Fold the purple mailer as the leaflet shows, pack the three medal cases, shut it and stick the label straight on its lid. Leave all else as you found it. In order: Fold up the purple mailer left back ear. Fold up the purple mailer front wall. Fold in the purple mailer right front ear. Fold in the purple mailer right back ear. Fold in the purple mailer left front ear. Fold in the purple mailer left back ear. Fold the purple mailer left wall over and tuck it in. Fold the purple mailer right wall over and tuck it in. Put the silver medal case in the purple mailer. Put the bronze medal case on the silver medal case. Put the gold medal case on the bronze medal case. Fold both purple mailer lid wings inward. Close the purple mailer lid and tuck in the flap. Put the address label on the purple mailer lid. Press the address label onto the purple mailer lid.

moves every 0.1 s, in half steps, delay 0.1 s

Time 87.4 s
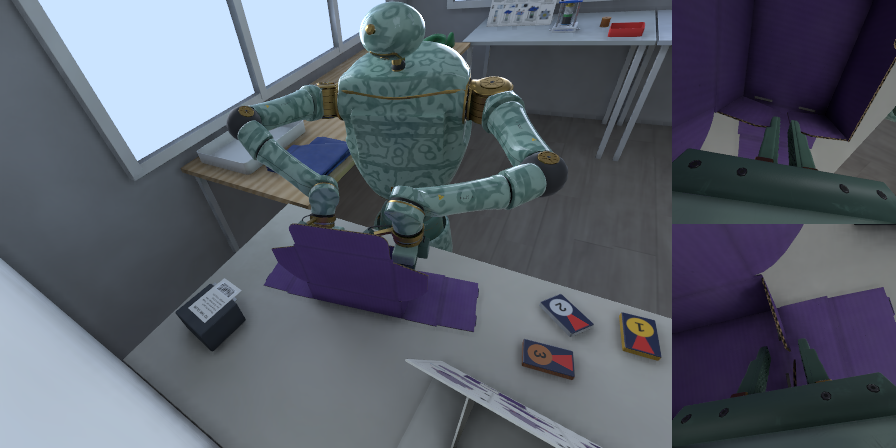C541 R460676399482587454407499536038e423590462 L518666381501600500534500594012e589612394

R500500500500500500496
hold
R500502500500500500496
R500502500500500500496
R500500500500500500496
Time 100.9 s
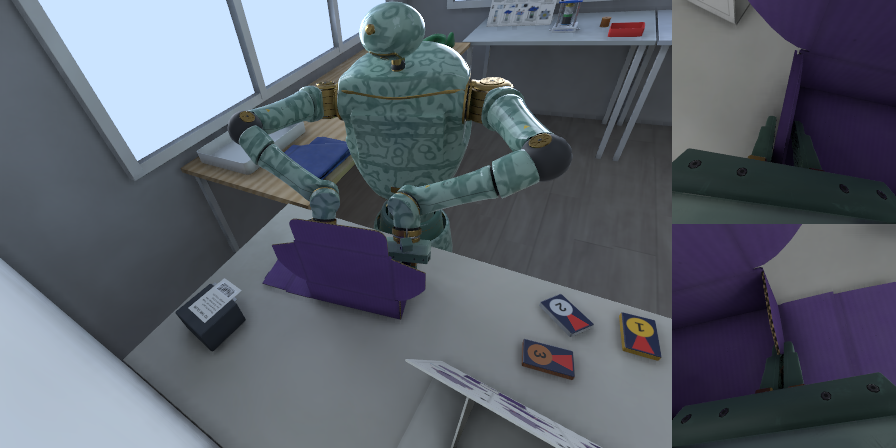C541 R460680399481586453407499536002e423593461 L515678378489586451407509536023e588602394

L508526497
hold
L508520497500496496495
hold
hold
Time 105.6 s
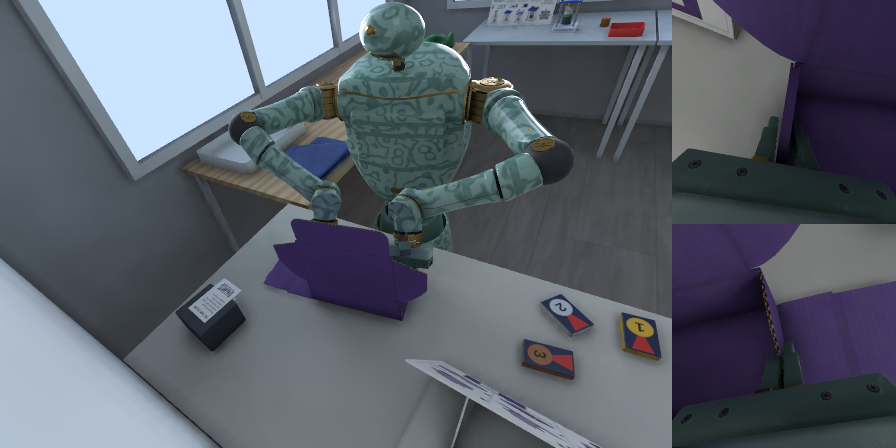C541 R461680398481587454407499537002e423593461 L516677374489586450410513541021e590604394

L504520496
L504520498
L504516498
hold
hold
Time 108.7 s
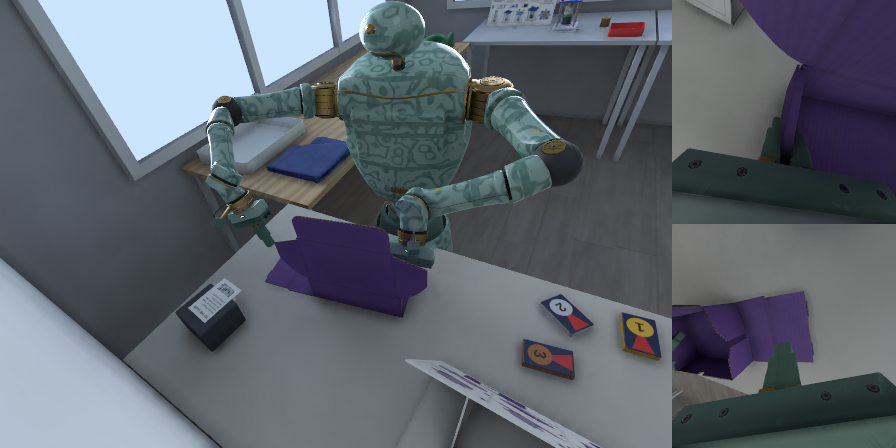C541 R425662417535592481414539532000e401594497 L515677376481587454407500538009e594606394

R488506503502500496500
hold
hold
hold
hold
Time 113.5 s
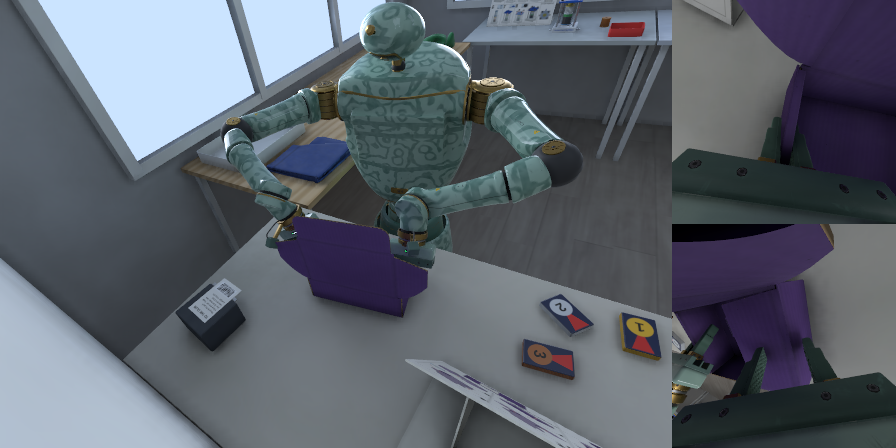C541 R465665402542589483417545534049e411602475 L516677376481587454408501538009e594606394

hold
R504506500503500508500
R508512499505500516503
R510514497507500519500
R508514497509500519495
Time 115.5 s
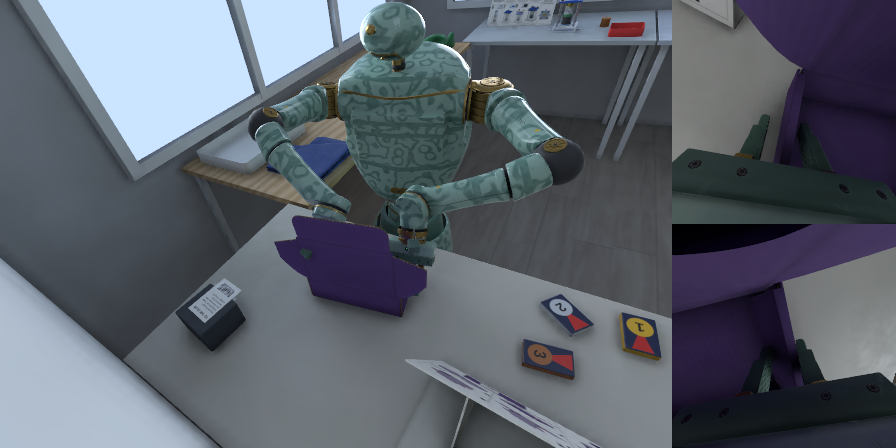C541 R462673403473596511412471537031e440589450 L516674376481587454407500538039e595604394

R494512504504500506490 L500418502
R498512502498500494490 L500450500
R502514502493500479490
R504512500490498469490
R504512500488500469500
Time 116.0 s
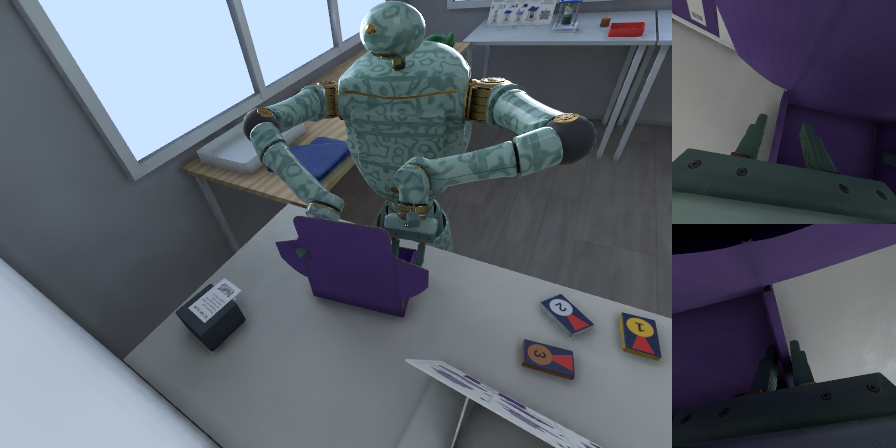C541 R462674403482598507409480537017e435590453 L516657377481587454408500538045e596594395

R502512502493500479500
R500512502497500490497
hold
hold
hold
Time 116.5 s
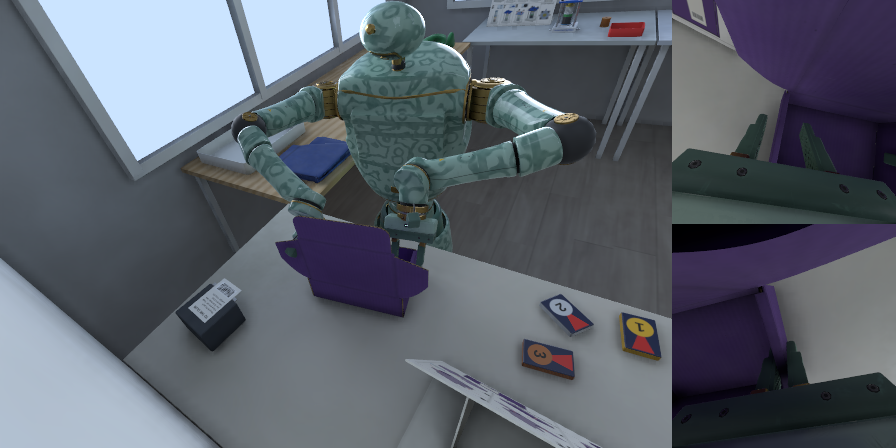C541 R463675403500600500407500538009e426593459 L516658377481587454408500538045e596594395

hold
R500508502
L498500498
hold
hold
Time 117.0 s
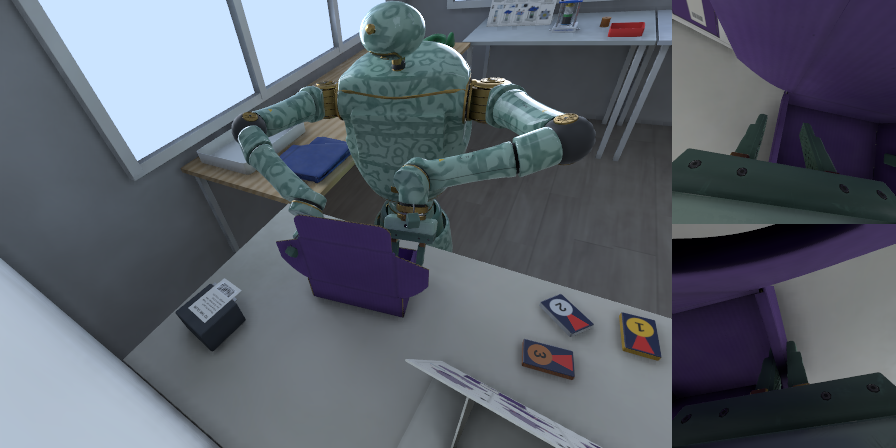C541 R463675403499600500408500538009e426593458 L515658376481587454407500538045e596594395

hold
R496512498488500505500
R494514494473500510500
R493514491467500512500
R493514491467500514495
R493514491469500514495
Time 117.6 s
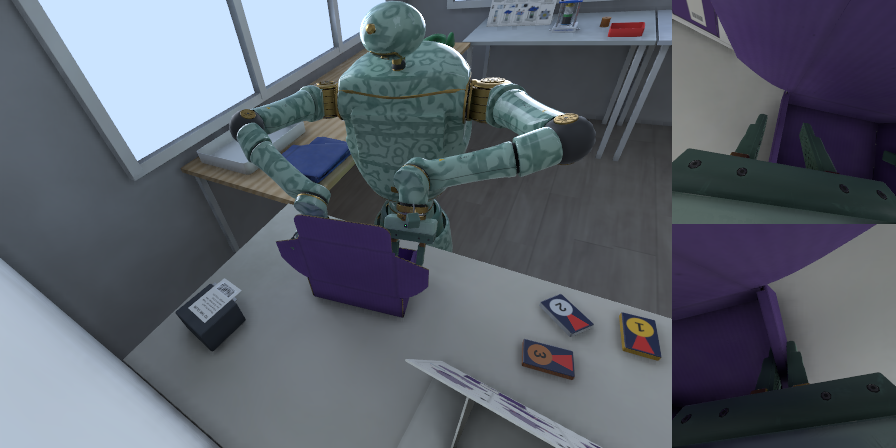C541 R462676401493598484408500538009e424592461 L516658376481587454408500538045e596594395

R492516493469500514497
R492518499469498518500
R494520504474498522504
R494518506488498523500e526500478
R496500502498498522507
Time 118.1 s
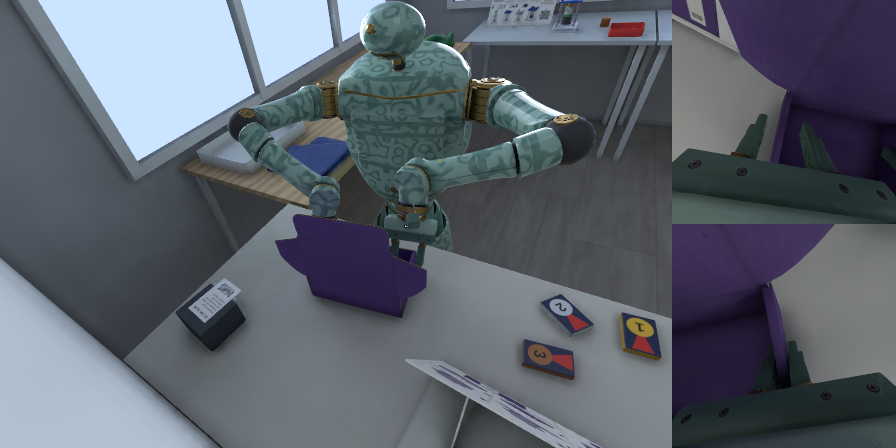C541 R461678400478588459408495538013e424592461 L515658376481587454408500538045e596594395

R498500504503500514500
R500504502
R500508500
R500512500
R500516502
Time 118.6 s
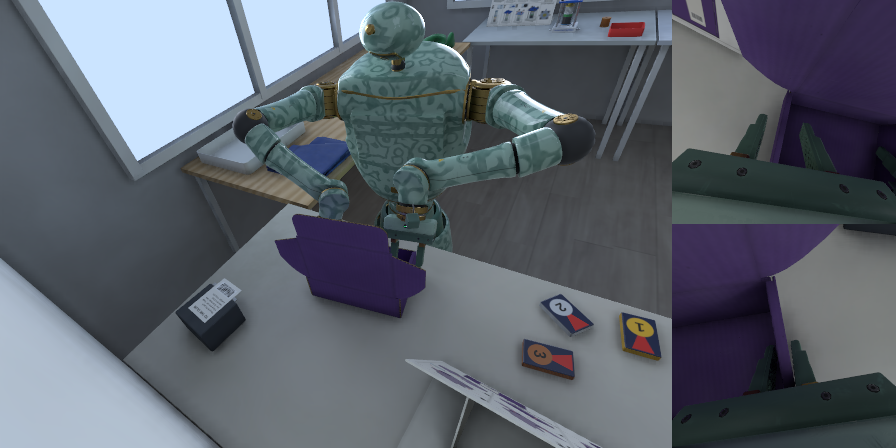C541 R460679400470586459409486538020e428591457 L515658376481587454408500538045e596594395

R500518502
R500518502
hold
hold
hold
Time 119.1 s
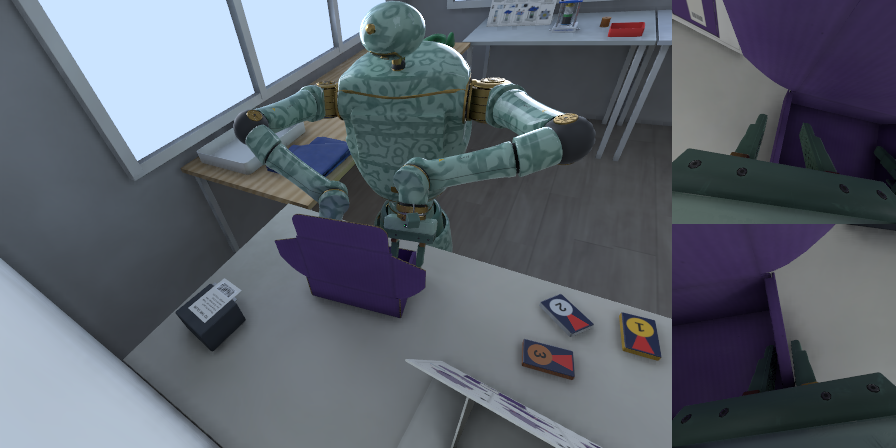C541 R460680400470587460408486538020e428591457 L515658376481587454408500538045e596594395

R498518500
R498520500e496526498
hold
hold
R498520500
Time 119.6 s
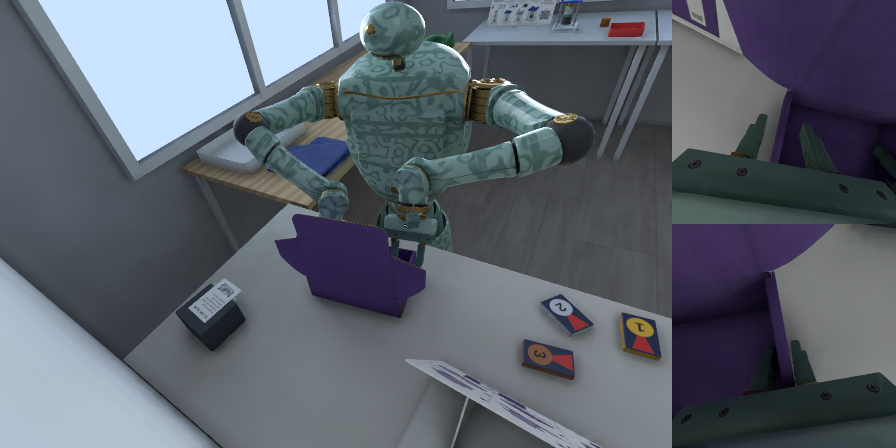C541 R460680400471587461408486537020e427593457 L515658377481587454408500538045e596594395

hold
R498512500496500504512 L506498496502498500540
R498474500 L539490491508490501540
R498428498494500504520 L573482483514482499540
R498394498 L591488482516480499513
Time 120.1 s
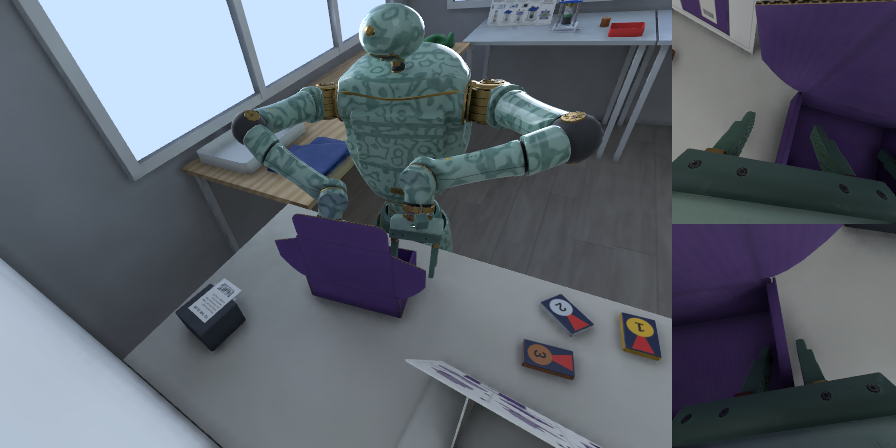C541 R460676400470587460408486537045e427591458 L521657375484589456406499533085e600593395

R496394504498496502514 L595502483518478499500
R478424506506484498500 L594514480518478499500
R457456511515472493500 L594516478518478499500
R447480516517468491500 L594514480518478499500
R445492518515466493500 L594512480518478499500
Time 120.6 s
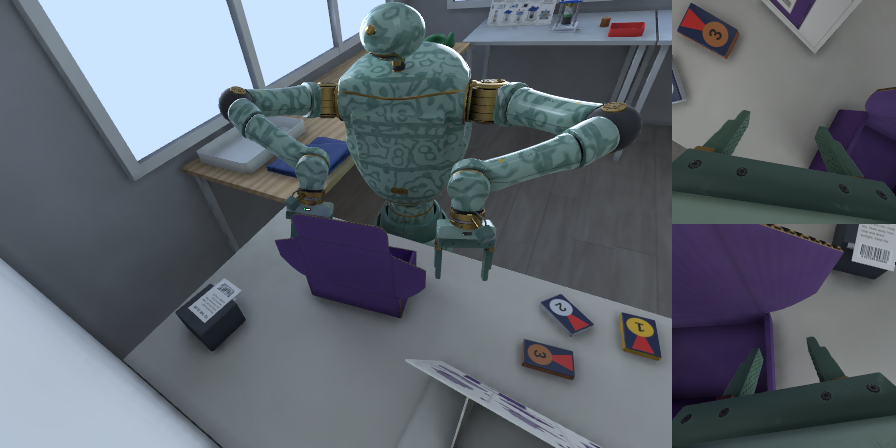C541 R454655402479590461403487523060e420580469 L547658369492595469401495513088e620594401

R445498518515466493500 L596514481518478499500
R445500518517468491500 L594514480516478497500
R442500520517468493500 L592512480516478497500e534502524
R440498520517466493500 L594512480518476499500
R442494520517466493500 L594512480518476499500
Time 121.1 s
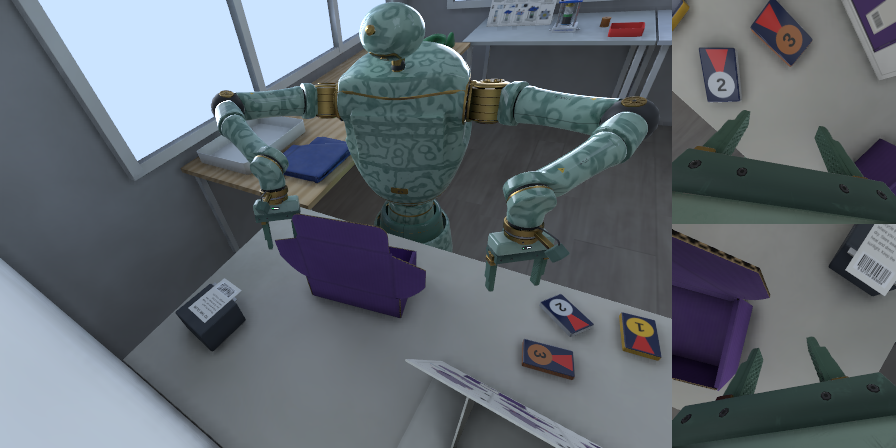C541 R438655408497596471401494489060e408586484 L573662363497599485401496490088e634597409

R451490517515468493500 L591514482516478499500
R469494510508480495500 L594512480516478499500
L587510482516480499500
L553506490510488499500
L516502497
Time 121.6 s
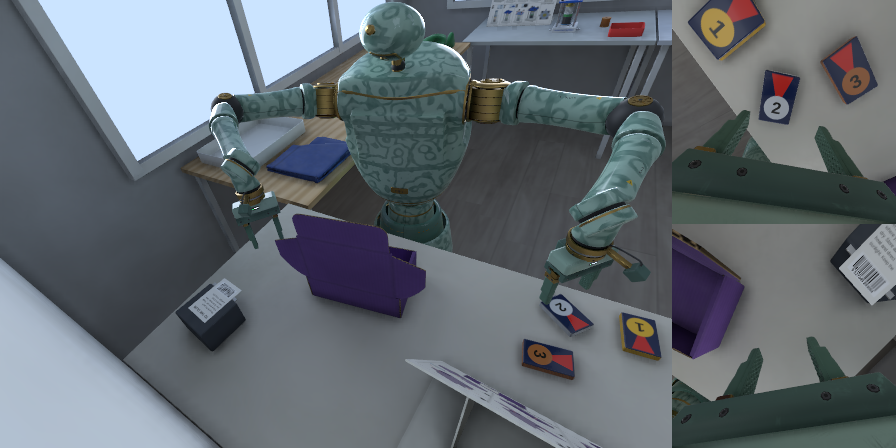C541 R429653410506598480404500471060e404589490 L598665357499600500405499470088e641599415

hold
hold
hold
hold
L504522496500500500496
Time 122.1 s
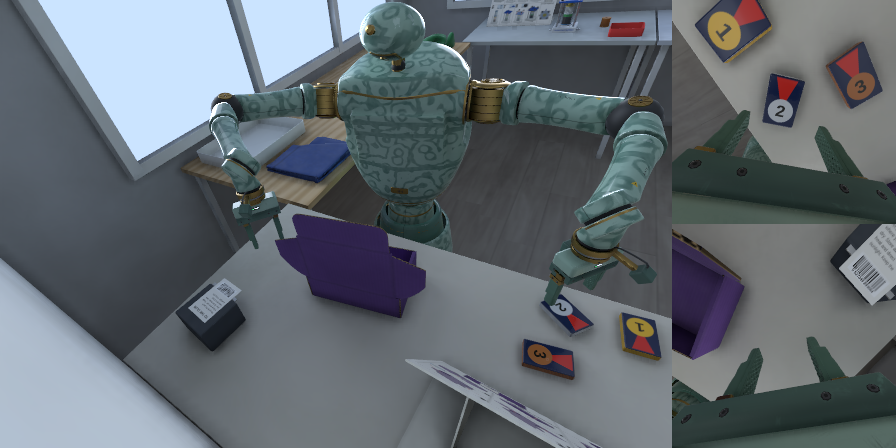C541 R429653410506598480404500471060e405589490 L598665357500600501405500470088e641600415

L507544492500500500493
L509552493
L506550494
L504550496
L502548500
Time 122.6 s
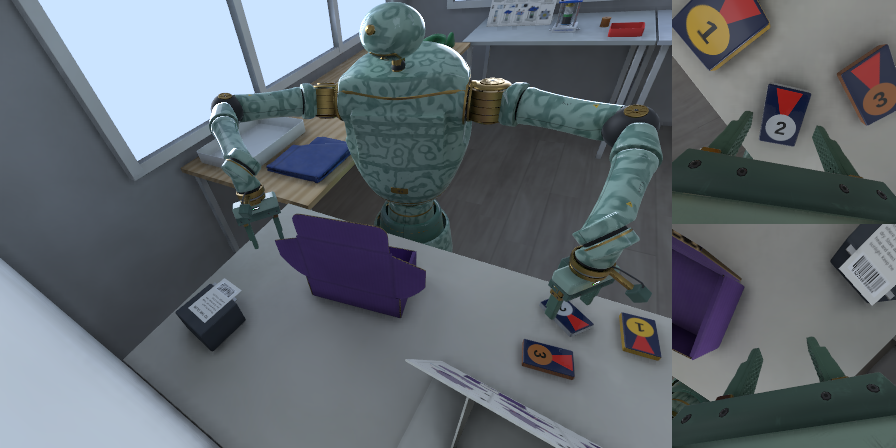C541 R429653410506598480404500471060e405589490 L600677355500600501405500470081e640603413

L500528502
L500508500
hold
L500498502500500500461
hold
hold
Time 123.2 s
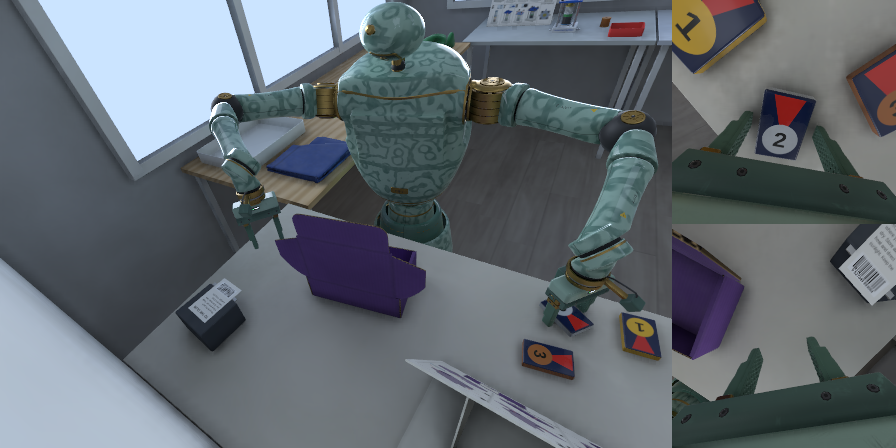C541 R429653410506598480404500471060e405589490 L600683355500600501405500470081e639605412

hold
L502492500
L500454500e506480504
L500418502e509468509
L500438502
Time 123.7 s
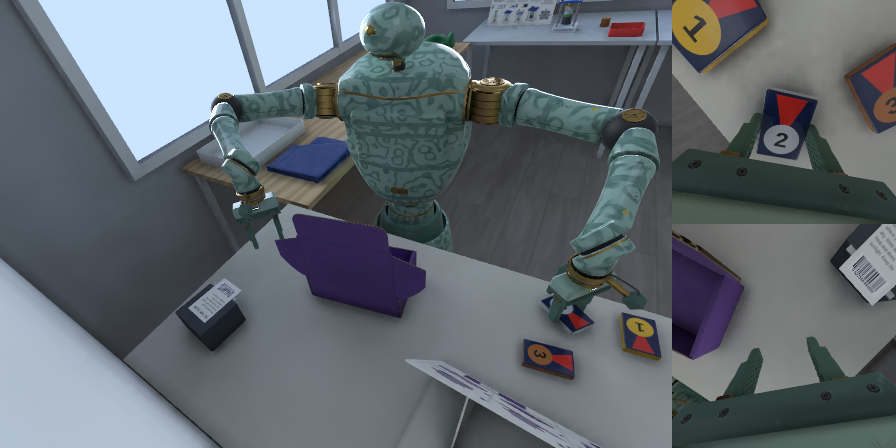C541 R429654410506598480404500471060e404589489 L600678355499600501405500470057e639604413

L500476502
hold
hold
L500498500
hold
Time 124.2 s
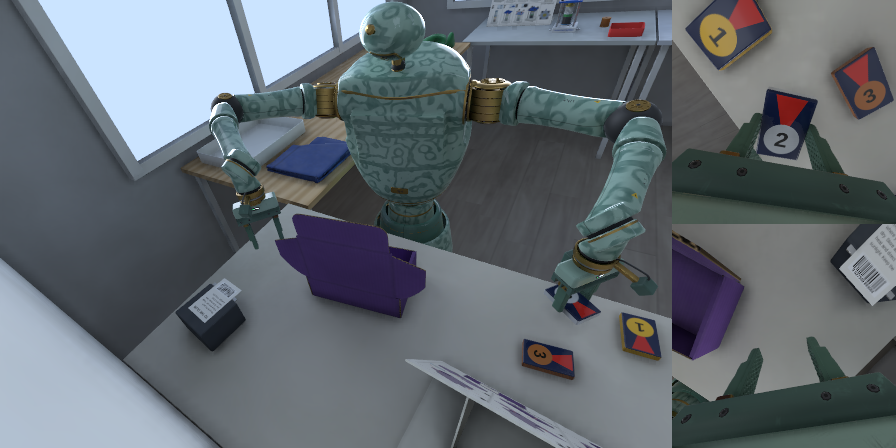C541 R429654410506598480404500471060e405589489 L600671355500600501405500470057e640601414

L477492508498504500500
L440482522498512500500
L414472530500518500500
L406470532502518500500
L408472532502518500500
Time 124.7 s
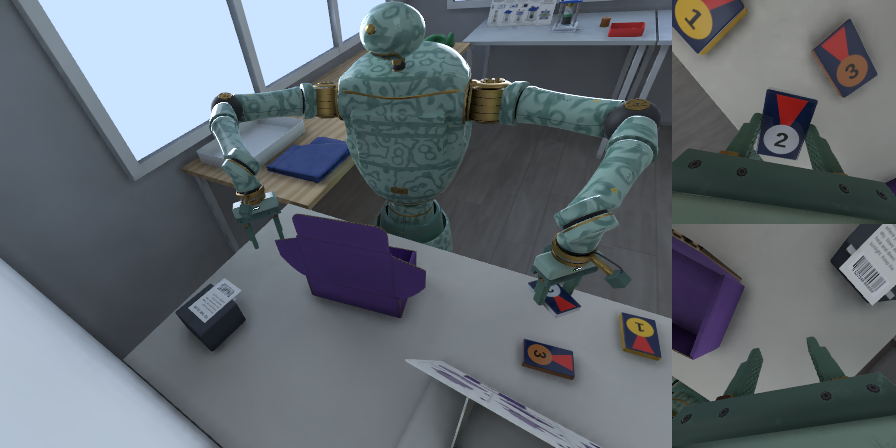C541 R429653410506598480404500471060e405589489 L588667359500600500403500477057e637599412

L405472534500518500500
L407470534500518500500e452476471
L407472534500518500500e448470472
L408472532500518502500e442476472
L406472532500518502500
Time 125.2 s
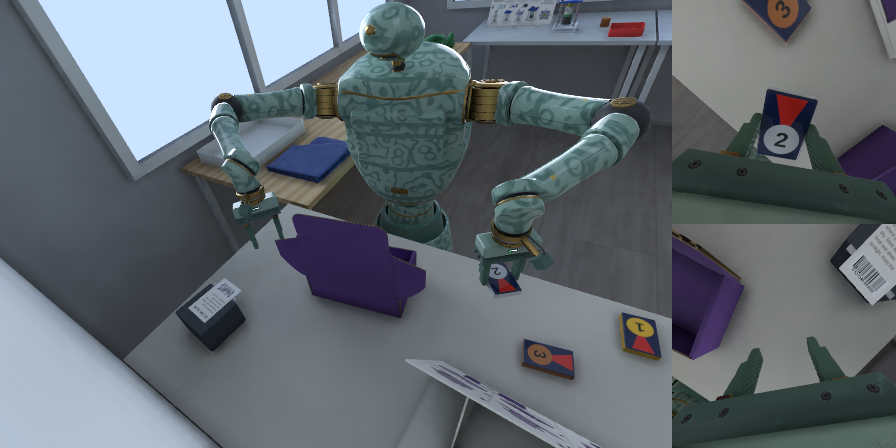C541 R429654410506598480404500471060e405589490 L563660368501600500400501495057e625593404

L407480534500518500500
L405486534500518500500
L403492533500518502500
L403498533500518502500
L405502534500518500500
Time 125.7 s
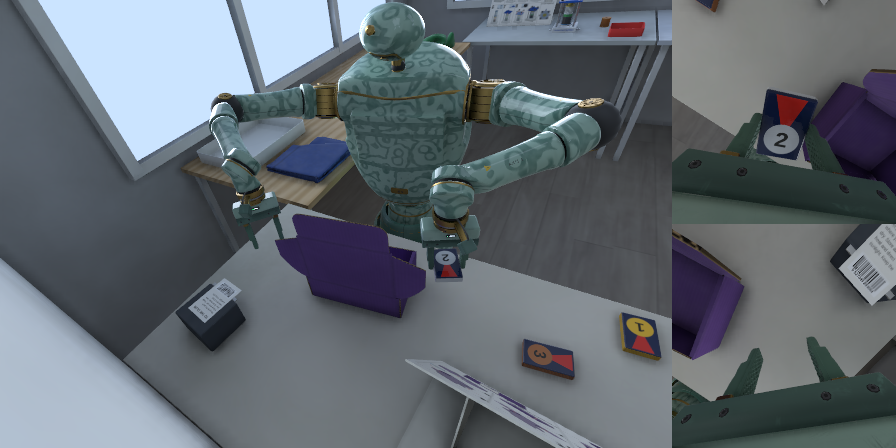C541 R429653410506598480404500471060e405589489 L536655378501600500401500512057e605589397

L405502534500518500500
L403502533500518502500
L406502532500516502500
L406502532500518502500
L405504534500518502500
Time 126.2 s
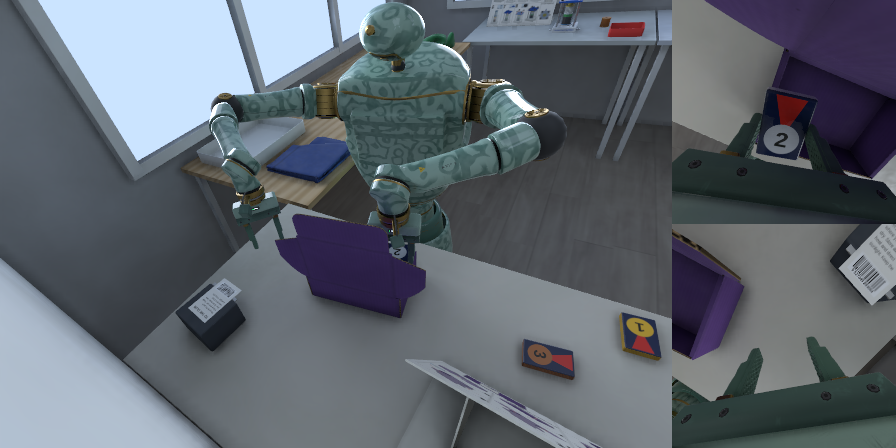C541 R429654410506598480404500471060e405589489 L509656387501600501404501529057e580589395

L418522526498514502500
L441554514498510502500
L468580504500506502500
L488594497
L498582494
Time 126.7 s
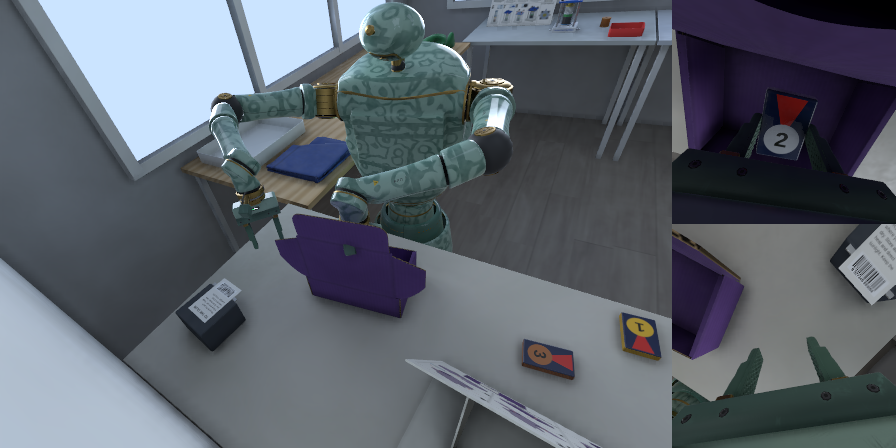C541 R429654410506598480404500471060e405589489 L490667393501600501408500540057e561598399

L502548496498500500500
L504526498
L502518500
L502514500
hold
